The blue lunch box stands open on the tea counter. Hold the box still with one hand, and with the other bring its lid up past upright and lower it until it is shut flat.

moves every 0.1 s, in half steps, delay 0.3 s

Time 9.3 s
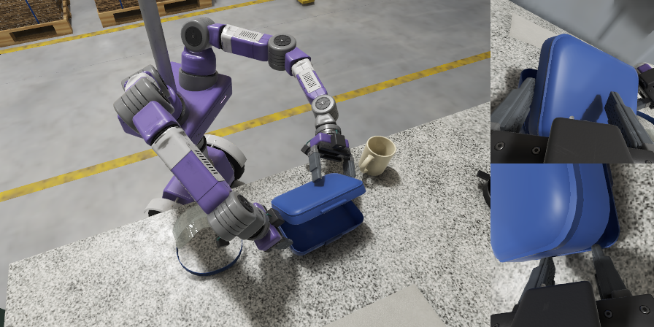C552 R522675332548584523544500410050e446608373 L557661357501517402410458492094e531646485

R496514499 L507512493503484508500
R494514497 L510508495505486507500
R493516496 L510504495512490508500
R493516496 L510506495520496511500
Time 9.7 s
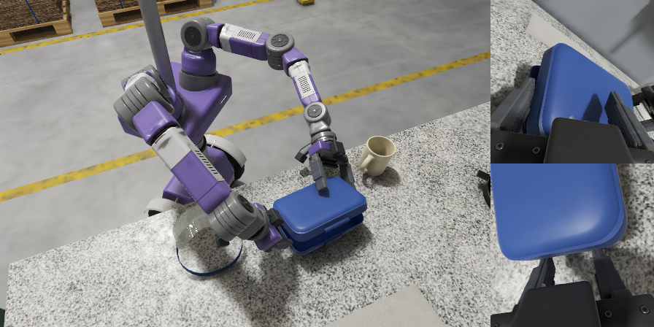C552 R522675332548584523544500410050e446608373 L559664355513519403416450479094e529642483

R493514496 L510504495525500512500
R494514497 L510504495523500510500
L507502495517500508500
R499512499 L506502497512500505500
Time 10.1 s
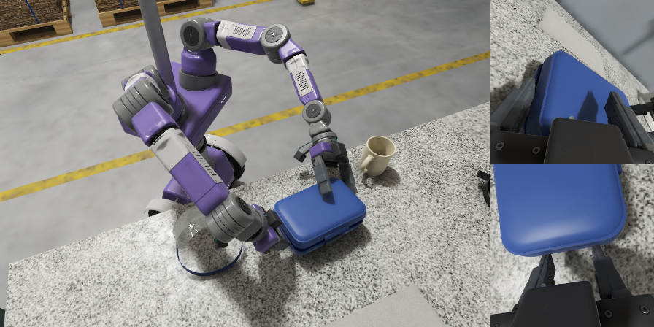C552 R520676331548584524544500410050e446608373 L561665354515532407421447469094e525632477

R497512497 L504502498507500501500
L503500500504500501500
R496512499
hold
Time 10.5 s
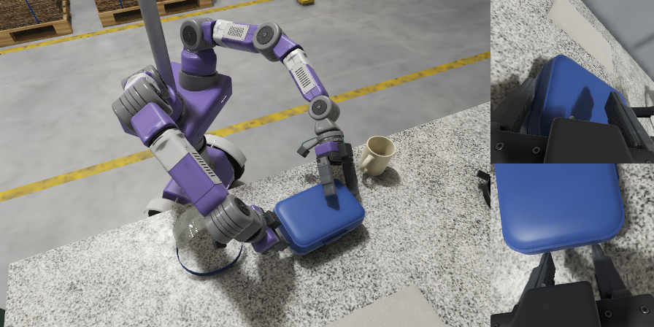C552 R520676331548584524544500410051e445608373 L562665354514542410423447464094e520629472

hold
hold
R487492491 L510496510
R473478485 L521488522
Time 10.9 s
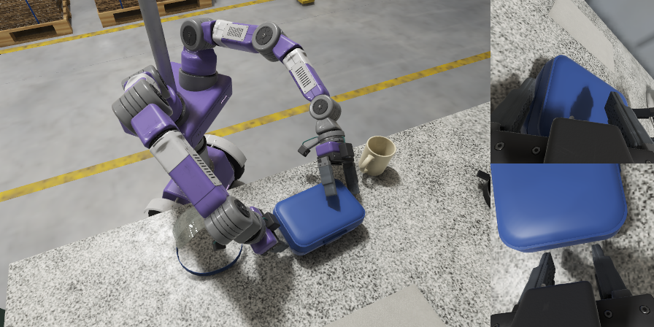C552 R519678331547585523544500410050e445608373 L562665354513542410424447463094e520628472

R460456482 L524468536
R457438482500500500540 L521450542
R460424482500500500540 L519438545
R467422486500500500540 L511436541
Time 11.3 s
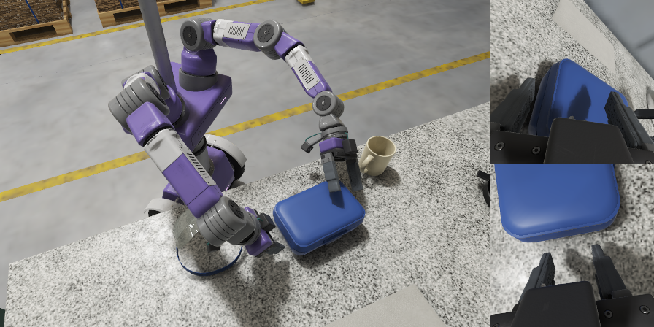C552 R514673328547585523544500410050e443606373 L565662358513542410424447463094e522626476

R475428488500500500540 L505442532
R483440492500500500534 L502452524
R491468495 L501472514
hold
